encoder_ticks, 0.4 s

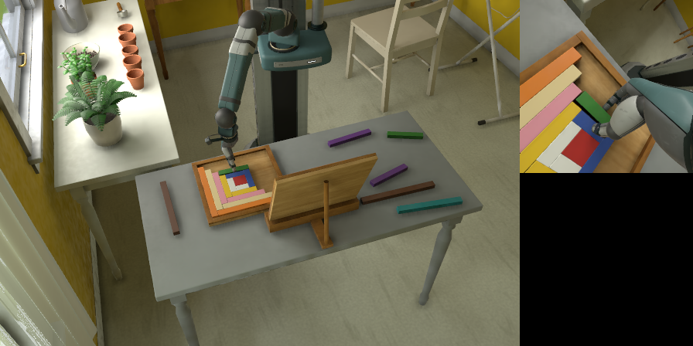R joints 30 56 79 50 138, 580 -285 801, 53 16 -83, -83 -14 -55, 20, tips 16 22 125, 15 71 126, 6 43 71. Torso joints 620. Base. Camera 1994 -272 2216, -69 4 -72, 12 99 -5
2387,2683,2951,2616,3623,20,16,22,125,15,71,126,6,43,71,620,0,0,2048

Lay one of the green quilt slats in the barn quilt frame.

2383,2693,2932,2624,3627,20,15,22,125,15,72,126,6,44,74,620,0,0,2048
